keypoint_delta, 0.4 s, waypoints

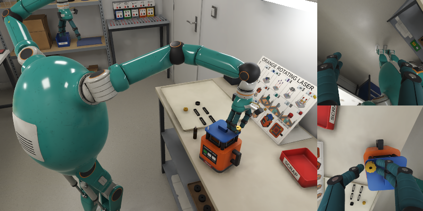R 294 588 718, 0 100 0, -84 0 -55, 27, tips 0 -23 145, 12 22 146, -12 22 147. L -510 382 1313, 0 100 0, 82 0 -57, 126, tips 0 75 145, 12 -74 147, -12 -74 147. Base. Camera 772, -2 55 83, 100 3 0

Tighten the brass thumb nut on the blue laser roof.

R499499501464501516535500483t500500500i500500500m500500500 B500500500
